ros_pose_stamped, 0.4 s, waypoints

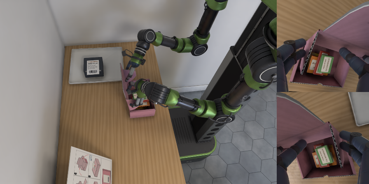R 511 -88 192, 42 17 -89, -22 -93 -28, 62, tips 0 -40 145, 12 39 146, -12 39 146. L 511 56 192, 42 -16 -89, 22 -94 27, 63, tips 0 40 146, 12 -39 147, -12 -40 147. Base. Camera 589 595 1123, -11 -52 -85, -99 14 4
right_pose: {position: {x: 0.5105, y: -0.0882, z: 0.1921}, orientation: {x: -0.963, y: 0.138, z: -0.202, w: 0.116}}
right_gripper: {position: 0.0617}
right_thumb: {thumb_x: 0.0000, thumb_y: -0.0400, thumb_z: 0.1452}
right_index: {index_x: 0.0115, index_y: 0.0386, index_z: 0.1465}
right_middle: {middle_x: -0.0115, middle_y: 0.0390, middle_z: 0.1462}
left_pose: {position: {x: 0.5110, y: 0.0564, z: 0.1922}, orientation: {x: 0.963, y: 0.138, z: 0.202, w: 0.114}}
left_gripper: {position: 0.0627}
left_thumb: {thumb_x: 0.0000, thumb_y: 0.0401, thumb_z: 0.1455}
left_index: {index_x: 0.0115, index_y: -0.0393, index_z: 0.1466}
left_middle: {middle_x: -0.0115, middle_y: -0.0401, middle_z: 0.1469}
base: {forward: 0.0000, left: 0.0000, turn_left: 0.000}

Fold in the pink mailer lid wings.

right_pose: {position: {x: 0.5237, y: -0.1278, z: 0.2236}, orientation: {x: -0.960, y: 0.094, z: -0.192, w: 0.182}}
right_gripper: {position: 0.0585}
right_thumb: {thumb_x: 0.0000, thumb_y: -0.0403, thumb_z: 0.1453}
right_index: {index_x: 0.0115, index_y: 0.0389, index_z: 0.1465}
right_middle: {middle_x: -0.0115, middle_y: 0.0327, middle_z: 0.1459}
left_pose: {position: {x: 0.5229, y: 0.0986, z: 0.2233}, orientation: {x: 0.960, y: 0.094, z: 0.193, w: 0.181}}
left_gripper: {position: 0.0598}
left_thumb: {thumb_x: 0.0000, thumb_y: 0.0400, thumb_z: 0.1453}
left_middle: {middle_x: -0.0115, middle_y: -0.0352, middle_z: 0.1468}
